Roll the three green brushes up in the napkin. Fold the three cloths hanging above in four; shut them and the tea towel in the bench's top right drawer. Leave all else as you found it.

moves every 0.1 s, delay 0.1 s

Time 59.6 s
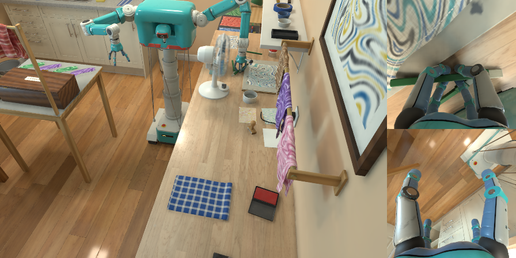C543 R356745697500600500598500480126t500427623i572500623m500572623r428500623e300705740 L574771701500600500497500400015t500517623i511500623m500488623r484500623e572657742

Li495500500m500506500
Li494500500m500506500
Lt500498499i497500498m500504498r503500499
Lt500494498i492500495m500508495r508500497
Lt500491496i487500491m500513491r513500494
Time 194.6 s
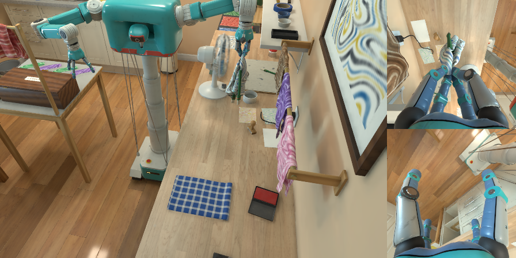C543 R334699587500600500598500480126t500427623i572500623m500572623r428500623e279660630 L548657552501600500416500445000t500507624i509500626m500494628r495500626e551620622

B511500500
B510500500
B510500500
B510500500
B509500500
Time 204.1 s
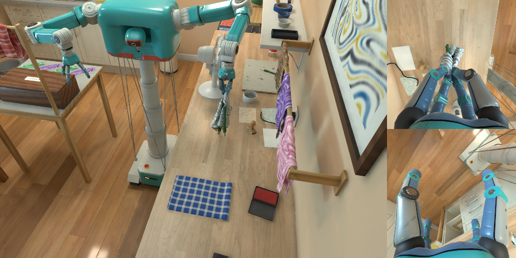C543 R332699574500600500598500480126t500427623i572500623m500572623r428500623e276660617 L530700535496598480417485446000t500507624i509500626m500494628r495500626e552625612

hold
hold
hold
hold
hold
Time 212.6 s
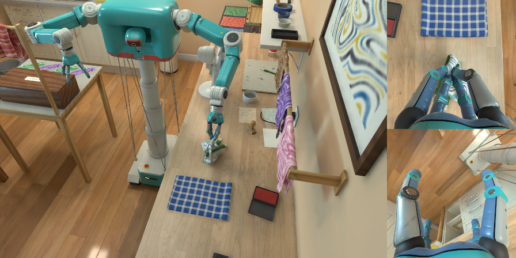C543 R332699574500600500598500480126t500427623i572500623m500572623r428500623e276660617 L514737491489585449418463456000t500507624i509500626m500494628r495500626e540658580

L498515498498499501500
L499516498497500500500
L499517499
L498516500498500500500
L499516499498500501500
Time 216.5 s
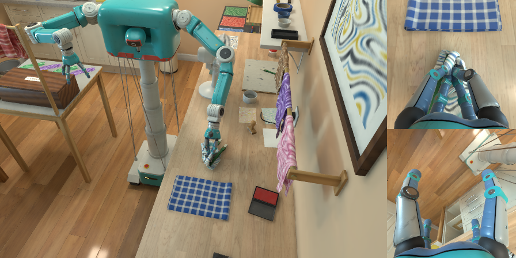C543 R332699574500600500598500480126t500427623i572500623m500572623r428500623e276660617 L511760488488580441419458459000t500507624i509500626m500494628r495500626e532675577

hold
hold
hold
hold
hold
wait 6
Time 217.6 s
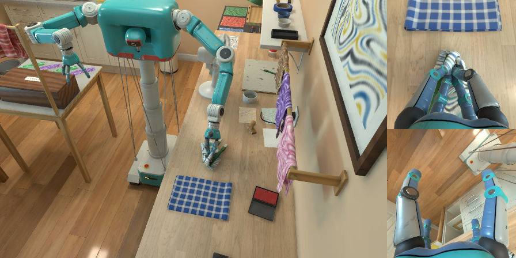C543 R332699574500600500598500480126t500427623i572500623m500572623r428500623e276660617 L511760488488580441419458459000t500507624i509500626m500494628r495500626e532675577

hold
hold
hold
hold
hold
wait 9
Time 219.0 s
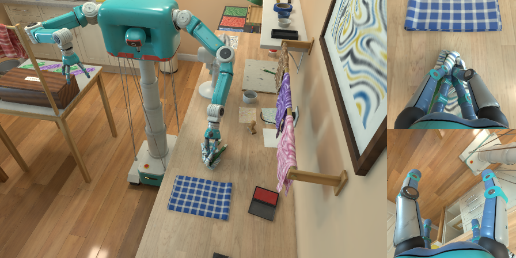C543 R332699574500600500598500480126t500427623i572500623m500572623r428500623e276660617 L511760488488580441419458459000t500507624i509500626m500494628r495500626e532675577

hold
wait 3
L492500500501500500500
L483502499
L479503499502500500500
L479503499502500500500
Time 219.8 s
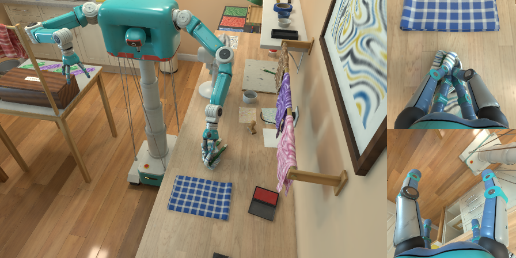C543 R332699574500600500598500480126t500427623i572500623m500572623r428500623e276660617 L508761487488580442419458459000t500507624i509500626m500494628r495500626e530676576

L480503499502500500500
L479503499502500500500
L479503499e488503492
L479503499501500499500
L480503499502500499500
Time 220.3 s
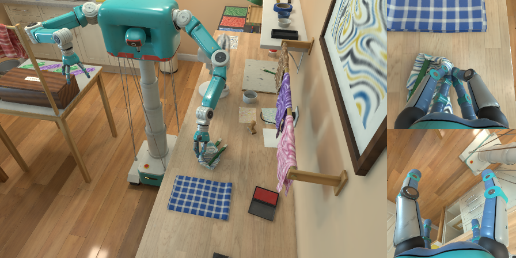C543 R332699574500600500598500480126t500427623i572500623m500572623r428500623e276660617 L496763486488583445419460457000t500507624i509500626m500494628r495500626e525679572

L481503499502500500500t500486492i477500486m500525486
L488501500t500494495i486500490m500515491r512500491
Lt500508498i504500496m500495496r491500498
Lt500517499i516500497m500481496r480500497
Lt500520500i518500498m500477497r478500499
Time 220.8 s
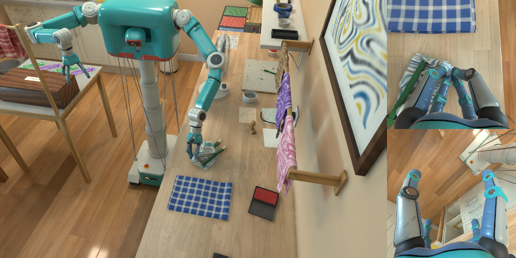C543 R331699574500600500598500480126t500427623i572500623m500572623r428500623e276660618 L489765486489584447419461456001t500508622i510500624m500494627r494500625e520680570

Lt500513501m500481498r484500500
Li507500501m500491499r492500500
hold
hold
hold
L501490503
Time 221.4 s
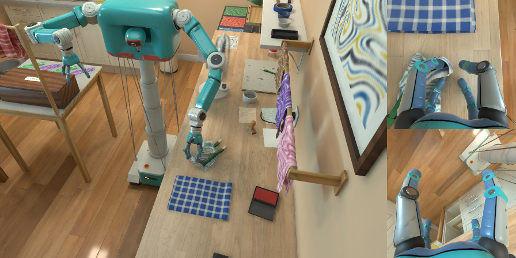C543 R332699574500600500598500480126t500427623i572500623m500572623r428500623e276660617 L489765486489584447419461456040t500527623i527500623m500473623r473500623e520680570

L502481505
L504476506
L503476507
L503476507
L503477506
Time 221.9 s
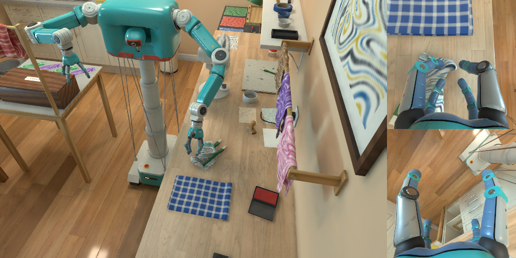C543 R332699574500600500598500480126t500427623i572500623m500572623r428500623e276660617 L490756488489584447419461456040t500527623i527500623m500473623r473500623e526675572

L502485504
hold
L500498501
hold
L501497501
L503487505
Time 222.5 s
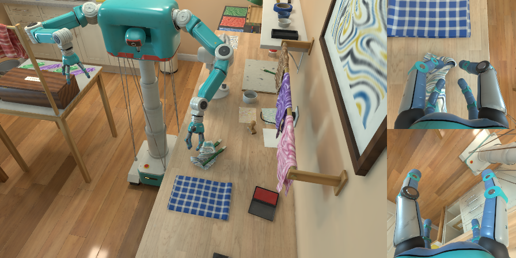C543 R332699574500600500598500480126t500427623i572500623m500572623r428500623e276660617 L491750490489584447419461456040t500527623i527500623m500473623r473500623e530671573

L506475509t500499500i499500500r501500500
L509466512501500500500t500495499i494500498m500505499r507500498
L511462514502500500500t500498500i498500500m500502500r502500500
L513459515502500500500t500496498i494500498m500506498r506500498
L515457517502500499500t500501501i501500501m500500501r498500501
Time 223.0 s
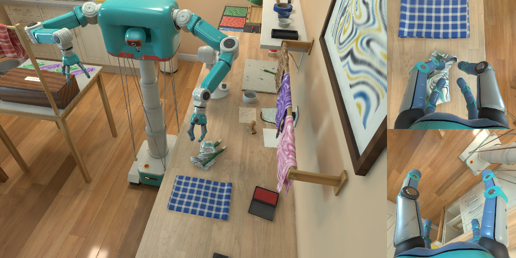C543 R332699574500600500598500480126t500427623i572500623m500572623r428500623e276660617 L494738494489584448419462456035t500524623i524500622m500475623r477500623e537662577

L516455518502500499500t500501501m500499501
L516454518502500500500r497500501e515466519
L516454518502500500500e514466521
L516454518502500500500
L516455519503500500500
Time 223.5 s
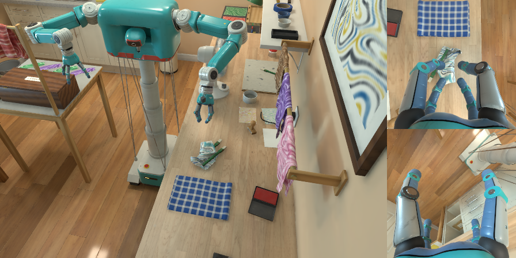C543 R332699574500600500598500480126t500427623i572500623m500572623r428500623e276660617 L503714503490586450419464454036t500525624i524500623m500476623r475500623e546645587

L516456519
L515455520502500500500
L515456522502501499500t500498499i499500499m500501499r502500499
L515456524503502499500t500494498i493500498m500507498r507500498
L514457526504502498500t500499500i499500500m500501500r501500500
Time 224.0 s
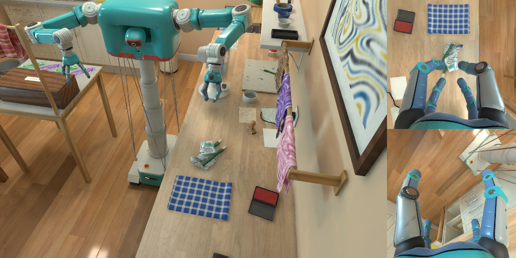C543 R332699574500600500598500480126t500427623i572500623m500572623r428500623e276660617 L511691513490588454418467453035t500524623i524500623m500476623r475500623e551631601

L512459528505502498500t500497499i495500499m500505499r505500499
L512460529505503498500t500502501i502500501m500498501r499500501
L512459530505503498500
L512460530505503498500i502500501r498500501
L512460530504503498500
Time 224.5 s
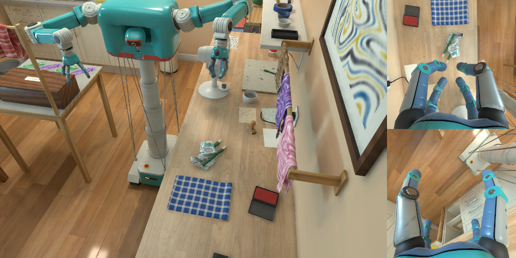C543 R332699574500600500598500480126t500427623i572500623m500572623r428500623e276660617 L518669528492592461415473455030t500522623i522500623m500478623r479500623e552621616

L512462529504502498500
L507476519503501499500e500499511
hold
hold
hold
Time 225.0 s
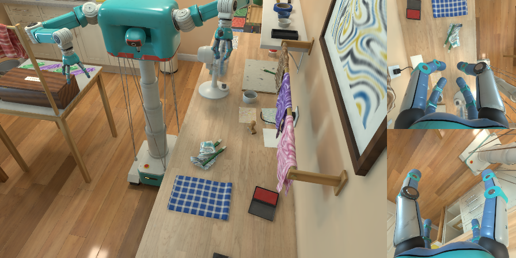C543 R332699574500600500598500480126t500427623i572500623m500572623r428500623e276660617 L522655539493594466413478456032t500523623i523500623m500477623r478500623e552618624

hold
hold
L501498501
L501499501
L500499501
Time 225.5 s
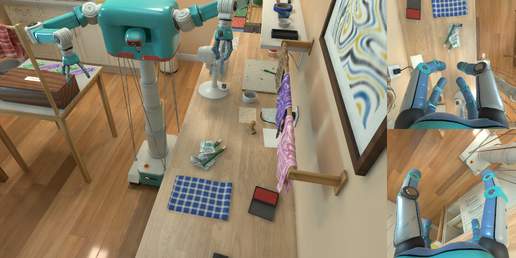C543 R332699574500600500598500480126t500427623i572500623m500572623r428500623e276660617 L523655539493594467413478456032t500523623i523500623m500477623r478500623e552618624

hold
hold
hold
B498500500
B492500500
B484500500
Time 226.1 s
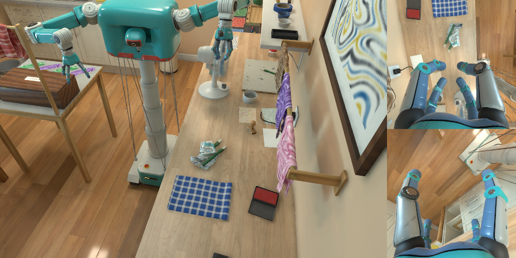C543 R332699574500600500598500480126t500427623i572500623m500572623r428500623e276660618 L523655539493594467413478456032t500523623i523500623m500477623r478500623e552618624

B476500500
B468500500
B460500500
B453500500
B446500500
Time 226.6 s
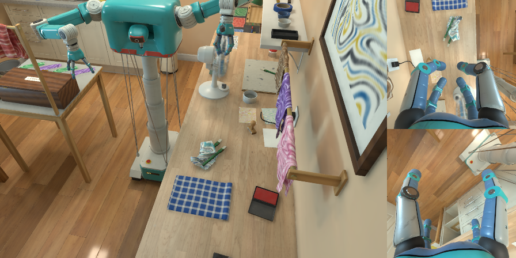C543 R334699588500600500598500480126t500427623i572500623m500572623r428500623e279660632 L525655553493594467413478456032t500523623i523500623m500477623r478500623e555618639

B441500500
B436500500
B433500500
B430500500
B428500500
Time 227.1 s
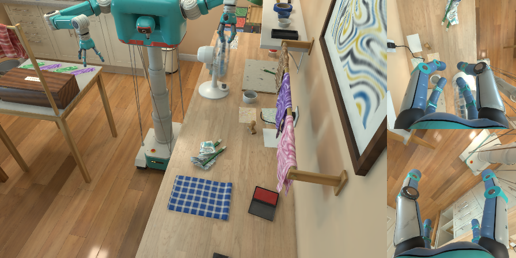C543 R341699620500600500598500480126t500427623i572500623m500572623r428500623e285660664 L532655585493594467413478456032t500523623i523500623m500477623r478500623e561618670

B428500500
B429500500
B431500500
B433500500
B438500500
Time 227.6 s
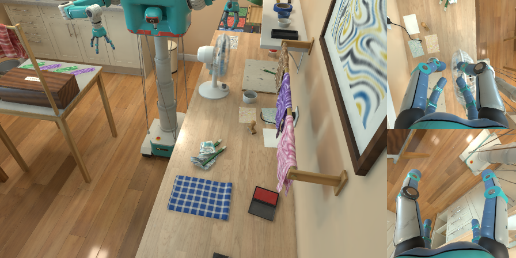C543 R348699658500600500598500480126t500427623i572500623m500572623r428500623e293660701 L539655623493594467413478456032t500523623i523500623m500477623r478500623e568618707

B443500500
B447500500
B455500500
B462500500
B470500500
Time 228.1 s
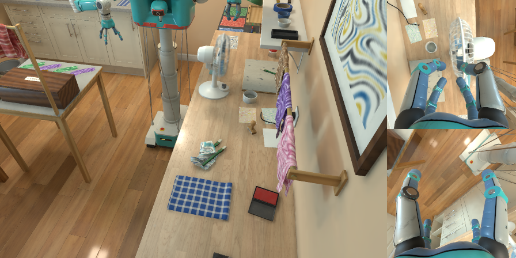C543 R354699687500600500598500480126t500427623i572500623m500572623r428500623e299660730 L545655652493594467413478456032t500523623i523500623m500477623r478500623e574618736

B478500500
B487500500
hold
hold
hold
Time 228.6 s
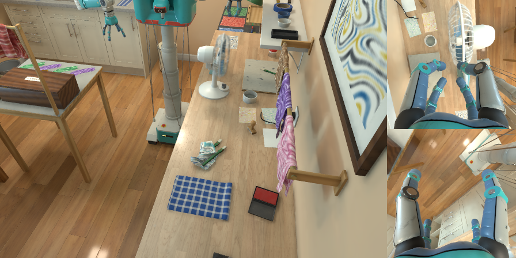C543 R356699697500600500598500480126t500427623i572500623m500572623r428500623e301660740 L547655662493594467413478456032t500523623i523500623m500477623r478500623e576618746

hold
hold
L509500520503502499500t500499500i499500500m500501500
L518502537507505497500
L522503546508506497500
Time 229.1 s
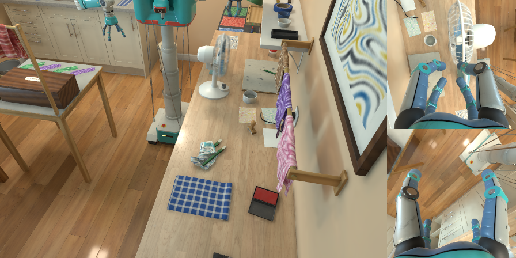C543 R356699696500600500598500480126t500427623i572500623m500572623r428500623e301660740 L548655664493595468412479457032t500523623i522500623m500477623r478500623e576617749

L521503546508506497500
L521503545508505497500
L521504544509505497500e492498533
L521508541509506497500
L519514535508506497500t500499500i499500500m500501500r501500500
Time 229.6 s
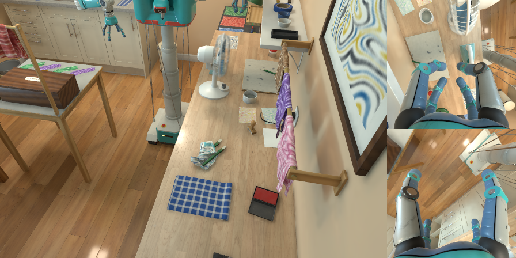C543 R356699696500600500598500480126t500427623i572500623m500572623r428500623e301660739 L560658689496599484407490464030t500522623i522500623m500478623r478500623e572613769

L516524527507504498500
L513534519505502499500
L511542511504501499500r501500500
L510546507504501499500
L510549506504502499500
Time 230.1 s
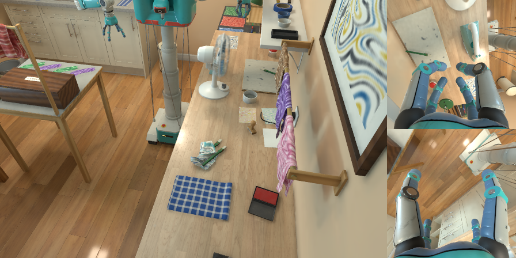C543 R356699696500600500598500480126t500427623i572500623m500572623r428500623e301660739 L568673702498600495405497469028t500521623i521500623m500479623r479500623e569613777

L509546505503502499500e506503489
L505528504502501499500e505504492
L501509502
L500499501
hold
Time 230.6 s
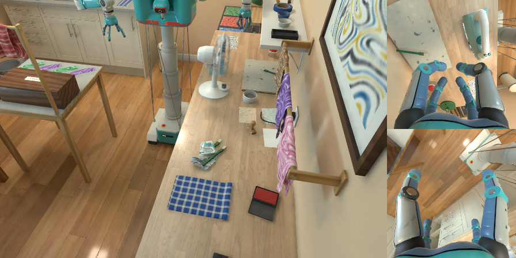C543 R356699696500600500598500480126t500427623i572500623m500572623r428500623e301660740 L571691704499600500404500472028t500521623i521500623m500479623r479500623e571614773

L500499500
R500502500 L501502500
R500507500e500508500 L500507500e496498496
R500512501e500515500 L500512500e493500495
R500517501e500520500 L500517500e493507495
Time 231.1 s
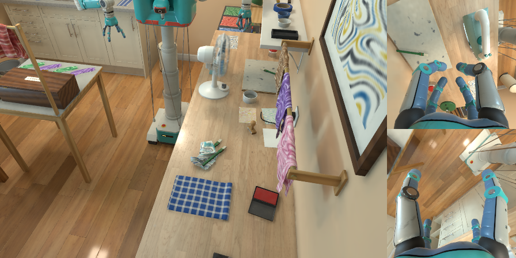C543 R356701696500600500598500480126t500427623i572500623m500572623r428500623e301662740 L572693704500600500404500472028t500521623i521500623m500479623r479500623e570613772

R500521500e500522500 L500521500e495512496
R500526500e500525501 L500526501e496514494
R500525501e500525501 L500525501e497514495
R500522501e500522500 L500521500e497515496
R500520501e500521500 L500519500e497517498
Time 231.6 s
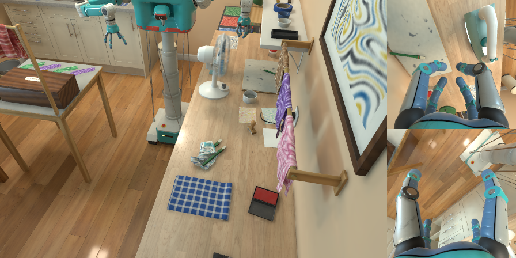C543 R356713696500600500598500480126t500427623i572500623m500572623r428500623e300674740 L571705704499600500404500472028t500521623i521500623m500479623r479500623e568619769

R500521500e500523500 L500521501e497518498
R501521500e500523500 L500522501e498518498
R501519501e500521500 L500519501e498517498
R500519501e500521500 L500519500e498516497
R500518501e500520500 L501518500e497516498
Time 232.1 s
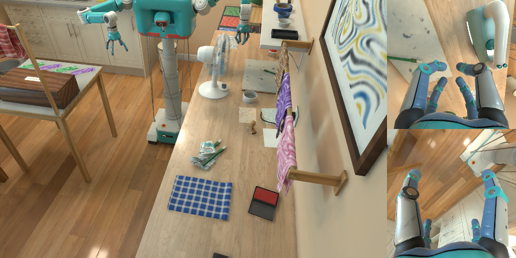C543 R356725696500600500598500480126t500427623i572500623m500572623r428500623e301686740 L571717704499600500404499472028t500521623i521500623m500479623r479500623e566629768

R500520500e500521500 L500520500e498518498
R500520500e500522500 L500520501e498518498
R500519500e500521500 L500519501e498517498
R500519501e500520500 L500519501e497516497
R500518501e500520500 L500518500e497516497
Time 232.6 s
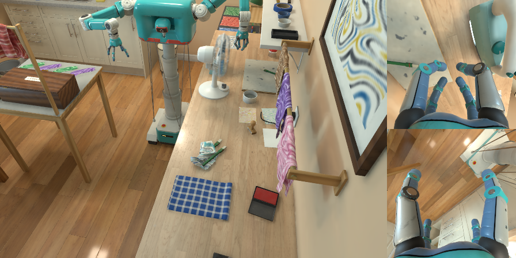C543 R356736696500600500598500480126t500427623i572500623m500572623r428500623e300697740 L571728704499600500404499472028t500521623i521500623m500479623r479500623e565638767

R500519501e500520500 L500518500e497516497
R500519500e500520500 L500518500e497516497
R500516500e500519499 L500516501e496515498
R500510500e500515498 L500511501e495513500
R500504501e500508499 Le496506500
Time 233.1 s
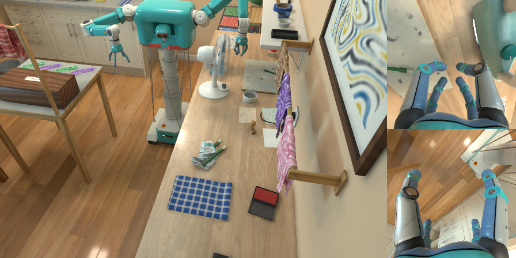C543 R356747696500600500598500480126t500427623i572500623m500572623r428500623e300707739 L571738704499600500404499472028t500521623i521500623m500479623r479500623e564646765

hold
hold
hold
hold
L510510498500501499500t500502500i502500500m500499500r498500500
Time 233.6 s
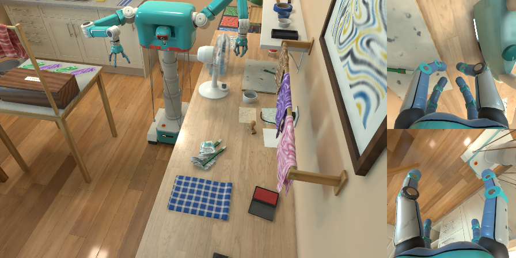C543 R356748696500600500598500480126t500427623i572500623m500572623r428500623e300709739 L571739704499600500404499472028t500521623i521500623m500479623r479500623e562648766

L519520496500502499500t500504500i504500500m500496500r496500500
L524524495500502500500
L524523495500502500500
L524521495500502499500
L526519494499503499500
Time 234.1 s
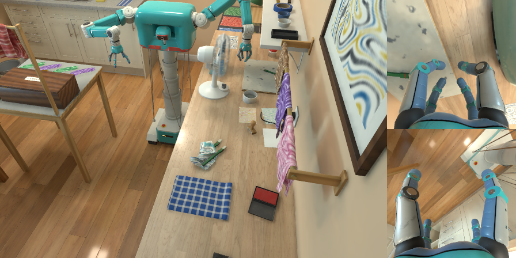C543 R356748696500600500598500480126t500427623i572500623m500572623r428500623e300709739 L580749702500600500403500474035t500525623i524500623m500476623r476500623e567652759

L530514494499504500500
L533510493500504500500
L535507492500504500500
L534506492500504499500
L522503495
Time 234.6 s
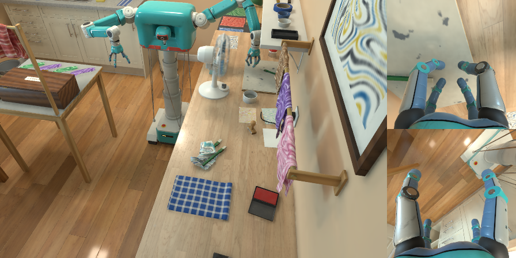C543 R356748696500600500598500480126t500427623i572500623m500572623r428500623e300709739 L597757698500600500402500481036t500525623i525500623m500475623r475500623e573660752

hold
L500498501
L500498501
L503499500500501500500
L515501496500502500500
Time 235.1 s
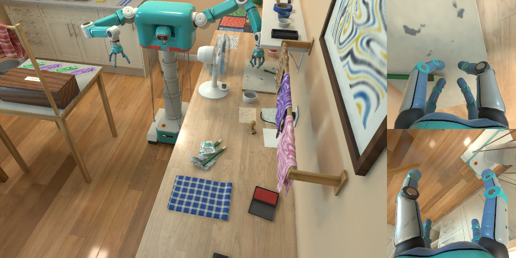C543 R356748696500600500598500480126t500427623i572500623m500572623r428500623e300709739 L602758697501600500402501483036t500525623i525500623m500475623r475500623e574662750

L528503493500503500500
L533504492
L532503493
L531502493
L530502493
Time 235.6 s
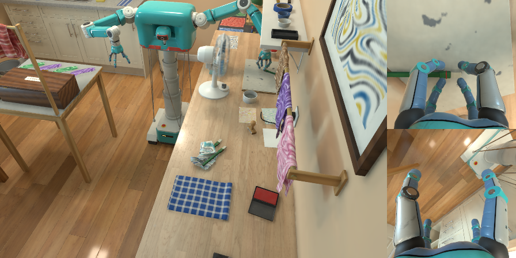C543 R356748696500600500598500480126t500427623i572500623m500572623r428500623e300709739 L615759694500600500401500486036t500525623i525500623m500475623r475500623e577669744

L529503493
L527502494
L517501496499500500500
hold
hold
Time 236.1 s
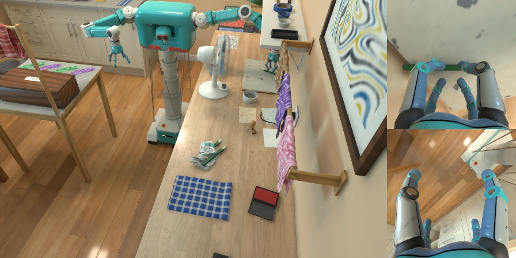C543 R356748696500600500598500480126t500427623i572500623m500572623r428500623e300709739 L629761690500600500401500486036t500525623i525500623m500475623r475500623e579679734

L500498501
L500500500t500499500i499500500r501500500
L501508501t500496498i494500498m500506498r506500498
L501515501t500497500i497500500m500503500r503500500
L501514501t500497499i496500499m500504499r504500499
